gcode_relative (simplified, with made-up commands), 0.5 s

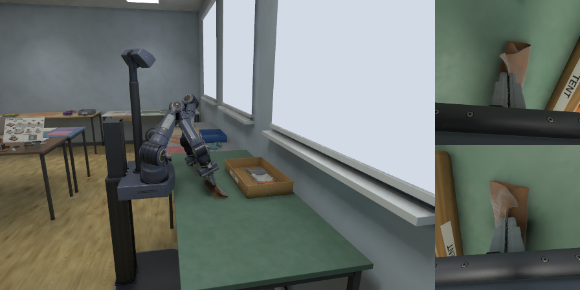R 400 -162 86, 36 8 -93, -90 -22 -37, 2. L 342 36 95, 36 9 -93, 90 21 37, 2. Base. Camera 144 -1588 688, 19 95 -25, 98 -19 0

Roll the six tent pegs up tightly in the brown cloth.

T1 G91 G1 X-9.8 Y-2.1 Z-15.3 A0.6 B-2.4 C0.1 S0.0
T2 G91 G1 X-11.2 Y-2.8 Z-17.6 A0.5 B-2.3 C0.0 S2.1
